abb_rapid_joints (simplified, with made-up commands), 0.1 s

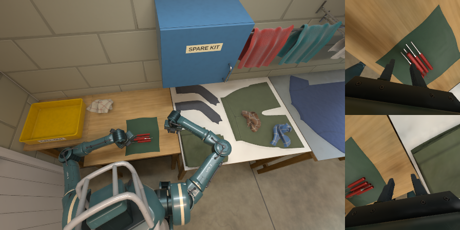R joints 97 50 -93 102 -85 91 -115, 465 -229 105, 1 1 -100, -23 -97 -1, 45. L joints 74 28 -72 113 70 -101 117, 427 69 77, 19 -4 -98, 61 -78 15, 41. Torso joints 324. Base. Camera 51 -163 1080, 48 -7 -87, -10 -99 2
T_ROB_R: MoveAbsJ [96.8,50.2,-92.7,102.2,-85.4,91.0,-114.8], v10, fine, tool0;
T_ROB_R: g_MoveTo 45.2;
T_ROB_L: MoveAbsJ [73.8,28.5,-71.5,113.0,69.9,-100.9,116.8], v10, fine, tool0;
T_ROB_L: g_MoveTo 41.2;
Set_torso [323.6];
Set_base [0.0,0.0,0.0];

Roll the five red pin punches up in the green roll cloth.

T_ROB_L: MoveAbsJ [75.4,29.6,-72.3,112.0,73.9,-101.5,107.5], v80, fine, tool0;
T_ROB_L: g_MoveTo 43.7;
